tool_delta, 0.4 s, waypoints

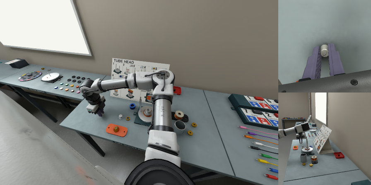R -252 520 360, 1 100 0, 25 0 97, 14. Base. Camera 545, 0 68 74, 100 0 0

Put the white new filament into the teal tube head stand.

R402507383500500500486 B500500500
